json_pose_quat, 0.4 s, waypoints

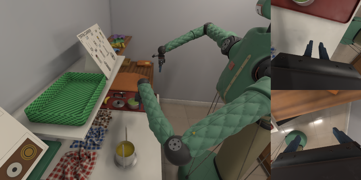R 542 -653 159, 0 0 -100, 0 -100 0, 110. L 687 -11 114, 0 0 -100, -100 0 0, 22. Base. Camera 653 844 827, 9 -84 -54, -99 -12 2
{"right": {"position": [0.542, -0.653, 0.159], "rotation": [0.001, -1.000, 0.000, 0.002], "gripper": 0.110}, "left": {"position": [0.687, -0.011, 0.114], "rotation": [0.000, -0.707, 0.707, 0.001], "gripper": 0.022}, "base": [0.000, 0.000, 0.000]}

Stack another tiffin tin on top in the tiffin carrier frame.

{"right": {"rotation": [0.001, -1.000, 0.000, 0.001]}, "left": {"position": [0.714, -0.158, 0.087], "rotation": [0.000, -0.708, 0.707, -0.001]}}
